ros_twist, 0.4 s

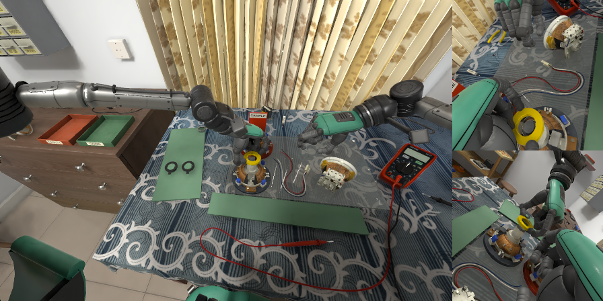R 543 -75 106, -9 33 -94, -26 90 34, 22, tips 17 21 106, 17 73 108, 6 44 74, -10 40 66, -22 39 59. L 482 72 94, -19 -14 -97, -76 64 6, 27, tips 16 -18 107, 16 -75 107, 6 -45 63, -10 -42 56, -22 -42 51. Base. Head 18 36. Camera 172 27 473, 63 25 -73, 30 -95 -6

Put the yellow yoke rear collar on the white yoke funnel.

right_twist: {linear: {x: 0.000, y: 0.000, z: 0.000}, angular: {x: 0.00, y: 0.00, z: 0.00}}
right_gripper: {position: 0.022}
right_thumb: {thumb_x: 0.000, thumb_y: 0.000, thumb_z: 0.000}
right_index: {index_x: 0.000, index_y: 0.000, index_z: 0.000}
right_middle: {middle_x: 0.000, middle_y: 0.000, middle_z: 0.000}
right_ring: {ring_x: 0.000, ring_y: 0.000, ring_z: 0.000}
right_little: {little_x: 0.000, little_y: 0.000, little_z: 0.000}
left_twist: {linear: {x: 0.004, y: 0.000, z: -0.013}, angular: {x: 0.00, y: 0.00, z: 0.00}}
left_gripper: {position: 0.012}
left_thumb: {thumb_x: 0.000, thumb_y: 0.000, thumb_z: 0.000}
left_index: {index_x: 0.000, index_y: 0.000, index_z: 0.000}
left_middle: {middle_x: 0.000, middle_y: 0.000, middle_z: 0.000}
left_ring: {ring_x: 0.000, ring_y: 0.000, ring_z: 0.000}
left_little: {little_x: 0.000, little_y: 0.000, little_z: 0.000}
cmd_vel: {linear: {x: 0.000, y: 0.000}, angular: {z: 0.000}}
head: {pan: 0.00, tilt: 0.00}
